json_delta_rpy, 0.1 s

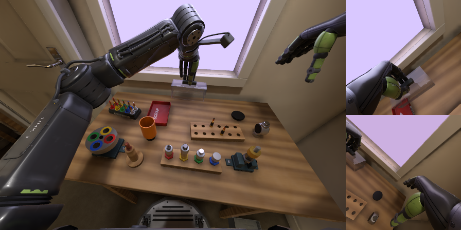R 440 -360 264, 0 0 -100, 100 0 0, 96, tips 15 -12 123, 21 106 124, 4 106 125, -13 107 122, -28 104 102. L 548 -77 165, -1 0 -100, -97 25 1, 11, tips 15 -32 125, 21 -57 126, 4 -57 125, -13 -55 121, -27 -53 109. Camera 103 -2 412, 70 0 -72, 0 -100 0

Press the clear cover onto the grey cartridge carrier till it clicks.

{"left": {"position": {"x": -2.3, "y": 21.8, "z": 3.9}, "rotation": {"roll": -0.1, "pitch": -0.1, "yaw": -0.7}, "grip": 0.00}}
